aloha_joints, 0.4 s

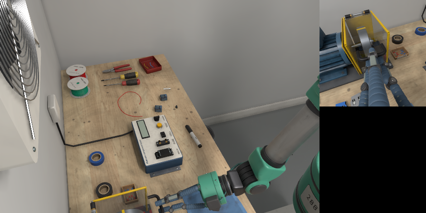R joints 9 -11 68 103 0 -50 -33, 721 -111 139, 93 -15 -34, 5 -85 52, 17. Torso joints 170. Camera 849 284 951, -22 -70 -68, -96 29 0
[0.158, -0.192, 1.183, 1.797, 0.003, -0.868, -0.583, 0.13, 0.170]

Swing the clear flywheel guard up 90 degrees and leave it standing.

[0.159, -0.264, 1.071, 1.862, 0.002, -0.654, -0.598, 0.00, 0.170]
